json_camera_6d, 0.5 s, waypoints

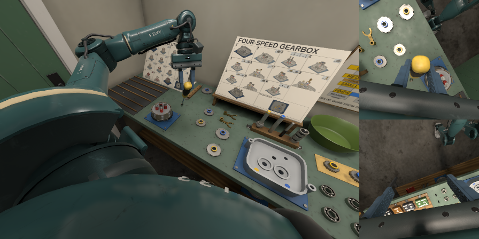R 438 295 -95, 0 69 72, -72 -50 48, 110. L 31 -139 500, 7 88 46, -98 15 -15, 33. Base. Head 44 46. Camera 487, 0 -69 -72
{"right": {"position": [0.438, 0.295, -0.095], "rotation": [-0.694, 0.519, -0.499, -0.720, -0.500, 0.481], "gripper": 0.110}, "left": {"position": [0.031, -0.139, 0.500], "rotation": [0.198, 0.444, -0.874, -0.978, 0.151, -0.145], "gripper": 0.033}, "base": [0.000, 0.000, 0.000], "head": [0.767, 0.806]}

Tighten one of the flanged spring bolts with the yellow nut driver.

{"right": {"position": [0.438, 0.295, -0.096], "rotation": [-0.694, 0.519, -0.499, -0.720, -0.500, 0.481], "gripper": 0.110}, "left": {"position": [0.020, -0.132, 0.490], "rotation": [0.473, -0.064, -0.879, -0.766, 0.462, -0.447], "gripper": 0.000}, "base": [0.000, 0.000, 0.000], "head": [0.767, 0.806]}
